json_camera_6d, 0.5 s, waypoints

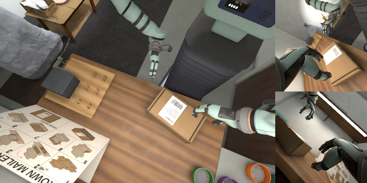R 72 -81 649, -14 92 36, -14 34 -93, 44, tips 12 11 105, 18 68 105, 4 68 106. L 235 90 466, -4 43 90, 87 46 -18, 50, tips 13 -8 104, 18 -71 105, 3 -70 105. Base. Camera 662, -2 -34 -94
{"right": {"position": [0.072, -0.081, 0.649], "rotation": [0.979, 0.183, -0.085, -0.144, 0.336, -0.931], "gripper": 0.044, "thumb": [0.012, 0.011, 0.105], "index": [0.018, 0.068, 0.105], "middle": [0.004, 0.068, 0.106]}, "left": {"position": [0.235, 0.090, 0.466], "rotation": [0.489, -0.778, 0.395, 0.871, 0.455, -0.182], "gripper": 0.050, "thumb": [0.013, -0.008, 0.104], "index": [0.018, -0.071, 0.105], "middle": [0.003, -0.070, 0.105]}, "base": [0.000, 0.000, 0.000]}

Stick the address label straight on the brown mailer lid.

{"done": true}
